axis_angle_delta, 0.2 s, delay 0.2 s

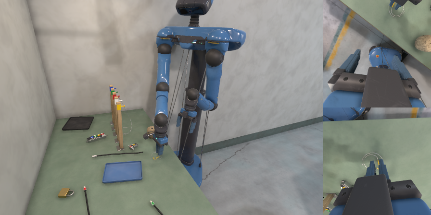R 517 178 39, 0 0 -100, 27 96 0, 14. L 329 216 149, 22 0 -98, 0 -100 0, 94. Base. Camera 1112 704 700, -68 -60 -42, -68 73 5

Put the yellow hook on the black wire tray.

right position: 0.1 0.2 -2.5; rotation: 0.67 -0.74 0.02 0.2
left position: 0.0 0.0 0.0
base: 0.0 0.0 0.0
